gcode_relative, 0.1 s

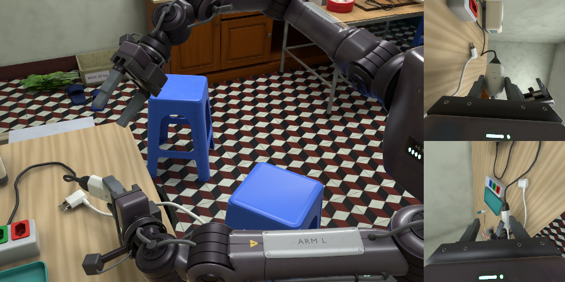R 624 -354 219, 77 30 -57, -54 -18 -82, 66. L 674 -254 111, 5 -99 -13, -3 -13 99, 44. Camera 804 338 655, -40 -70 -59, -87 49 0

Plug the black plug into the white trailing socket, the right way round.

T2 G91 G1 X-0.8 Y-2.4 Z-2.6 A1.8 B-3.8 C-0.3 S34.2
